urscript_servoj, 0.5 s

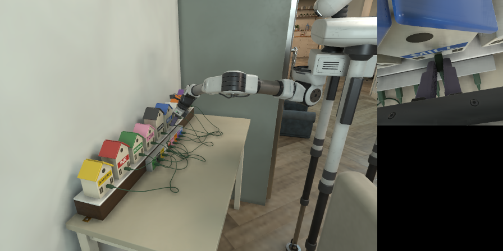R joints -41 104 110 93 -75 -52 -62, 900 -19 114, 51 1 -86, 2 -100 0, 12. Torso joints 667. Base. Camera 381 1132 642, 32 -86 -40, -94 -33 -3
servoj([-0.7139, 1.8089, 1.9142, 1.6167, -1.3122, -0.9114, -1.0836])
rq_move(228)
set_torso([0.667])
set_base([0.000, 0.000, 0.0000])

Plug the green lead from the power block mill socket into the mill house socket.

servoj([-0.7110, 1.8072, 1.9141, 1.6139, -1.3189, -0.9151, -1.0790])
rq_move(198)
